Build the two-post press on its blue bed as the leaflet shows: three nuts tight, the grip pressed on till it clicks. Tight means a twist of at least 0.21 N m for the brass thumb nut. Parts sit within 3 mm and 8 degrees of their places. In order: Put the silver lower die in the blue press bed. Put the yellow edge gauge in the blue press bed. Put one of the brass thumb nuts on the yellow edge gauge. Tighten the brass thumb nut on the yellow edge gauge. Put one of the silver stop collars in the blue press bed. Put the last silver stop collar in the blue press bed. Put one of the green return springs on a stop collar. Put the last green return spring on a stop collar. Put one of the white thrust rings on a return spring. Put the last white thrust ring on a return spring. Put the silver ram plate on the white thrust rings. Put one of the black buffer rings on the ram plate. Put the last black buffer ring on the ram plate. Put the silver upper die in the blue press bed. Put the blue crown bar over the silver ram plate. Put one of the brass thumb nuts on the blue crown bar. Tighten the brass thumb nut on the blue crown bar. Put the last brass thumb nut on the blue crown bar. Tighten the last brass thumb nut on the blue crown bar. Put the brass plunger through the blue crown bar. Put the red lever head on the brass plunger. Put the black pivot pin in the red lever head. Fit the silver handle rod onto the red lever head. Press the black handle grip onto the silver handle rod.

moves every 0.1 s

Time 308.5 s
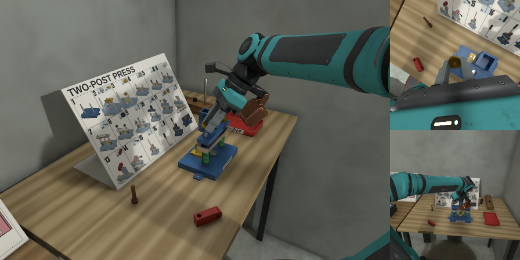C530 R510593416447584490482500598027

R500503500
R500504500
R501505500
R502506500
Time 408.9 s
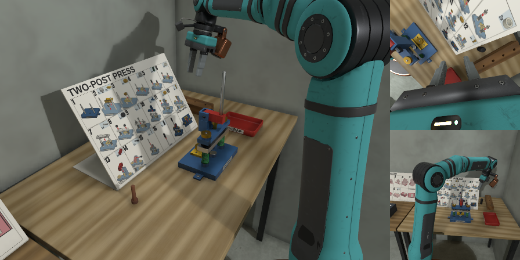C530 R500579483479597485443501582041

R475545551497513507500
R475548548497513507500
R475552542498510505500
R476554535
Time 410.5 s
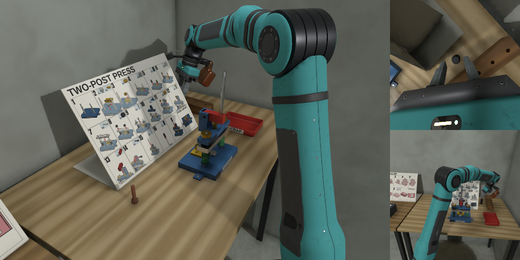C530 R486610506469594485456500590041

R498518499
R498528499
R499532499
R500530499
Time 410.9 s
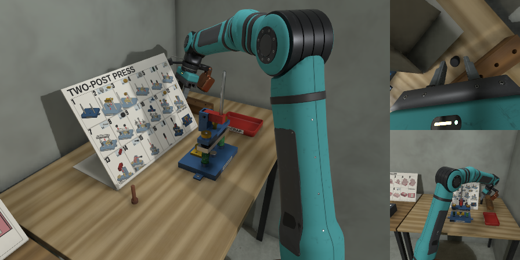C530 R485617506469594485456500590041

R501525499
R501516499
R501508498
hold
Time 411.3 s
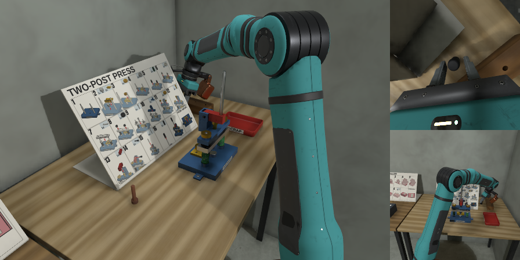C530 R485623506469594485456500590041

R500499499500500500460
hold
hold
hold
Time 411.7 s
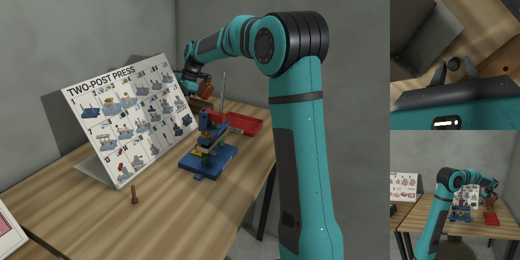C530 R485624506469594485456500590041

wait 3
R501499499
hold
hold
R501495499
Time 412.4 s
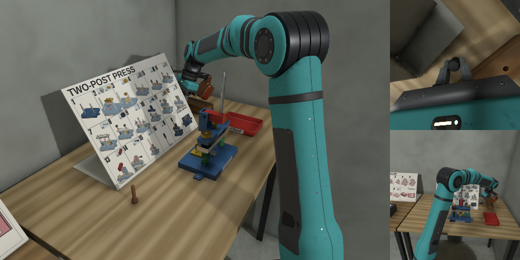C530 R485624506469594485456500590023

R503489499
R513476503
R525463506
R535451505500499500500
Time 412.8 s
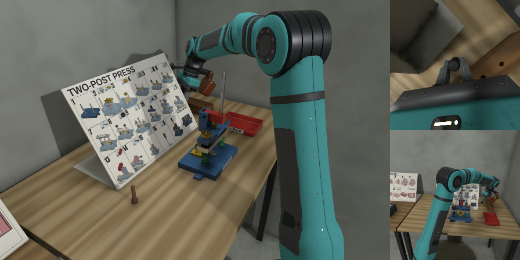C530 R488619507469594485456500590023

R540444499500498500500
R539439490500495500500
R536437480500492500500
R532437472500490500500
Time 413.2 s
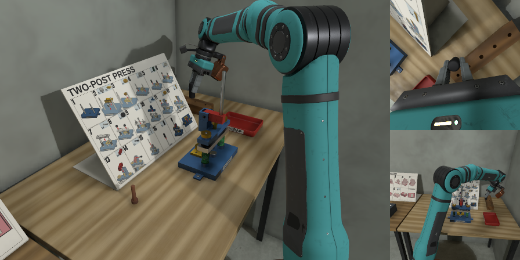C530 R499603506470594484454500589023

R528439464500488500500
R525441458500488500500
R522443452500488500500
R518445448499488500500
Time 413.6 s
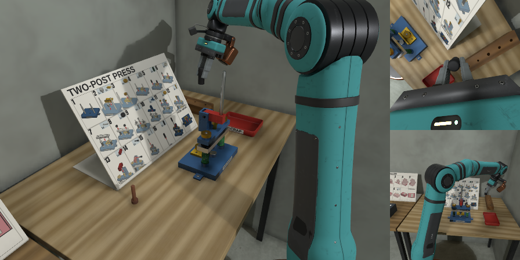C530 R508582493472594481442499581023

R516448445499488500500
R514450443499488500500
R512452441500489500500
R511453439500489500500
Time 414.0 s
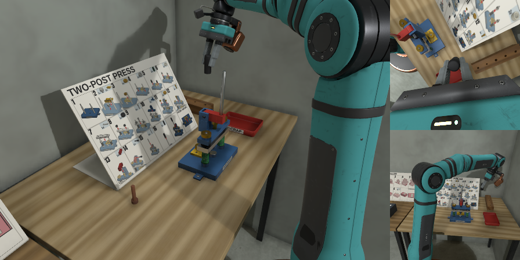C530 R512569479474594477433500574023

R509455438500489500500
R509457437499488500500
R509458436499488500500
R509459435499488500500
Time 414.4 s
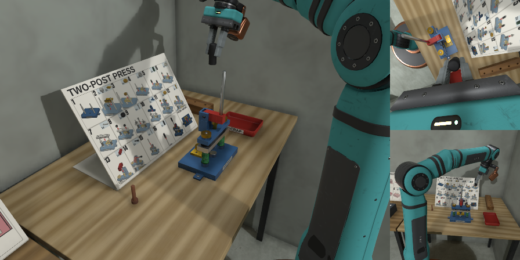C530 R515553457478594474424500565023

R509461434500488500500
R512463434500489500500
R515467438500489500500
R518480455500491500500
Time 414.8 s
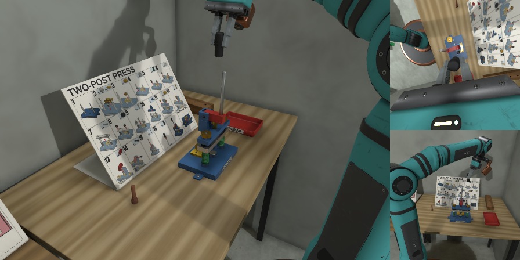C530 R518542437481594472416500555023

R518493475499493500500
R514502491
hold
hold
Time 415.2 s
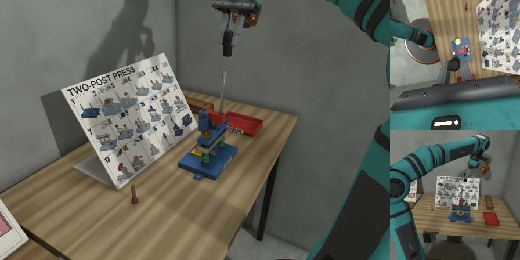C530 R522541431483594470413500550023

hold
hold
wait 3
R499505493
R497511488
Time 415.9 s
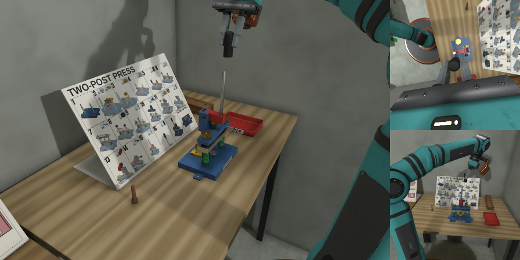C530 R522541430483594470413500549023

R495516484
R495517485
R496515489
R498512493
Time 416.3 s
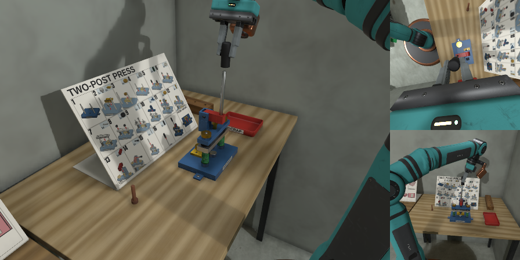C530 R521547426483594470413500549023

R500509496
R500507498
R501505499
R501504499
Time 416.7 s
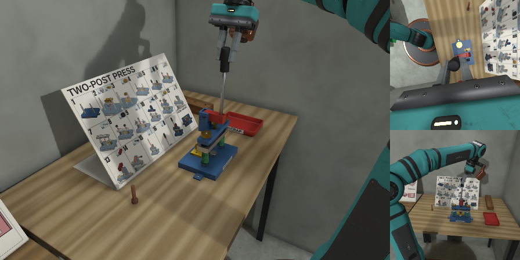C530 R521549426483594470413500549023

hold
hold
hold
hold
R500505499
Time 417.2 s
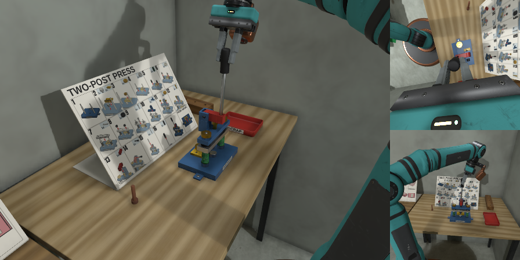C530 R521550426483594470413500550023

R500511499
R500516499
R501517499
R501515499
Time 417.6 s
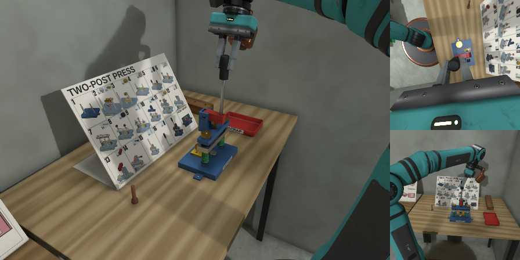C530 R520555426483594470413500549023

R501512499501500500500
hold
hold
hold
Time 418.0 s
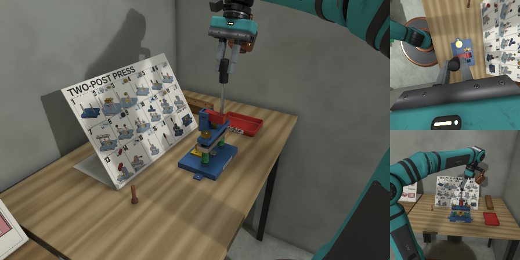C530 R520557426483594470413500549023

hold
R501499499501500502500
R500496499501500503500
R500495499501500504500
R500496499
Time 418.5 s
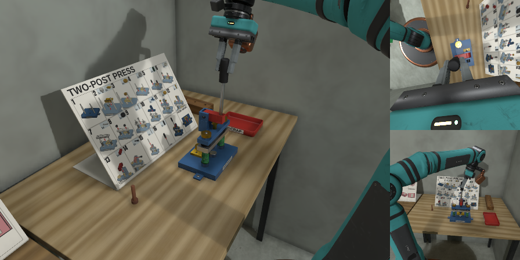C530 R520556426481594470413498549023

R501498499500500501500
R500499499500500500500
hold
hold
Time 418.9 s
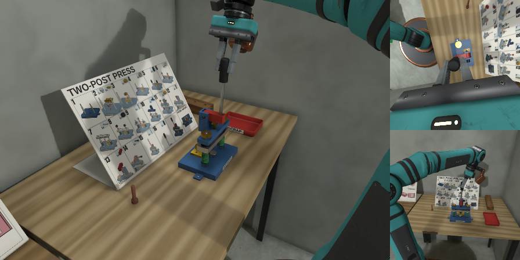C530 R520556426481594470413498549023

R501499499500500500500
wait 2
R501499499500500500515
R501499499500500500503
R501499499500500500512
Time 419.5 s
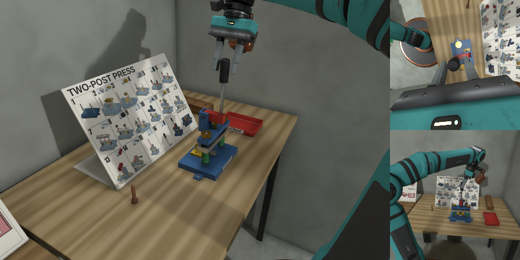C530 R520556426481594470413498549037

hold
hold
hold
hold
R501498499503500498500
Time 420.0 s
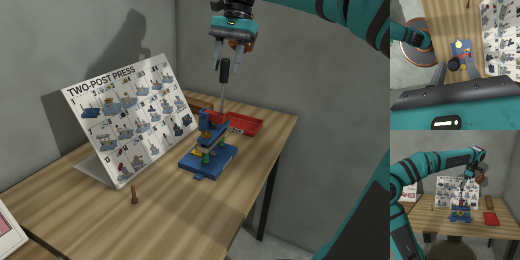C530 R520556426481594470413498549043

R501497499506500496500
R501496499512500493500
R501495499516500490500
R501495499519500489500
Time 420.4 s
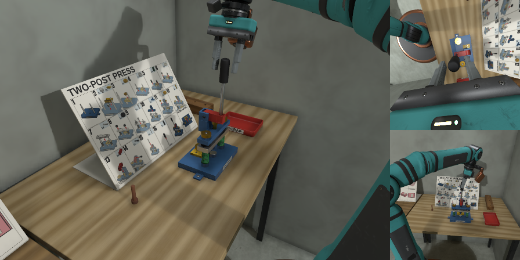C530 R520556426486596477413499549043

R501495499519500489500
R501495499516500491500
R501496499512500494500
R500497500507500496500
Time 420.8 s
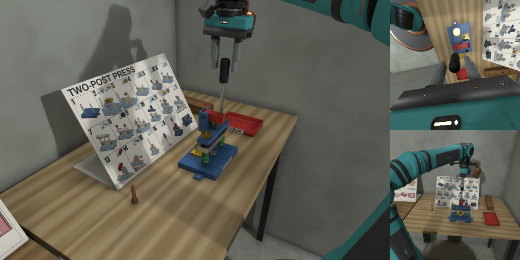C530 R521555426498600497413500549043

hold
R501499499
hold
hold
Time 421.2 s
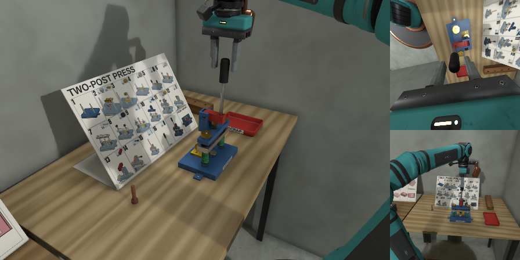C530 R520554426500600500413500549043

R501499499
hold
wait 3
R501487499500500500505
R501474499500500500513
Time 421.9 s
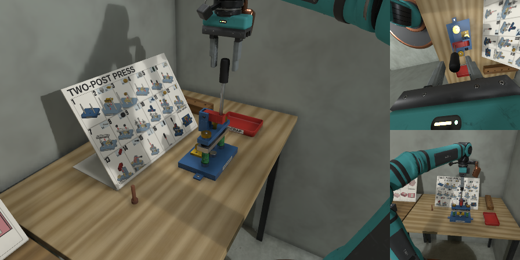C530 R520553426500600500413500549056

R501457499
R501446500500500500503
R501448500
R501458500
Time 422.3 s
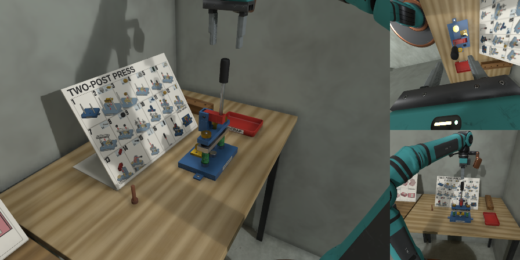C530 R520538426500600500413500549059

R501474499
hold
hold
hold
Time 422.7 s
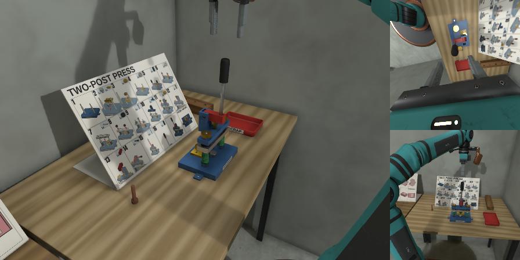C530 R520533426500600500413500549059

hold
hold
hold
hold
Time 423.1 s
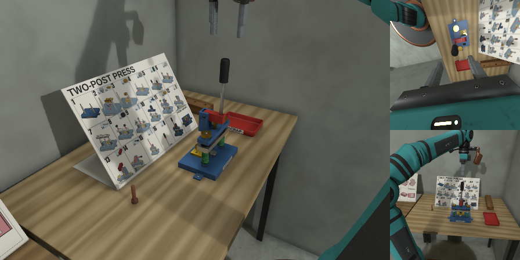C530 R520533426500600500413500549059

hold
hold
hold
hold
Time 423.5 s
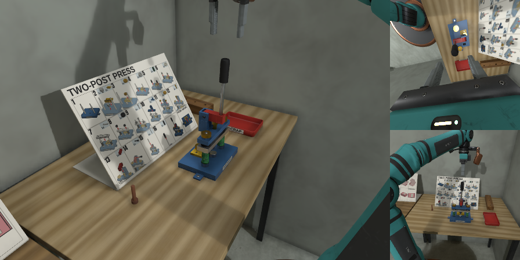C530 R520533426500600500413500549059

done
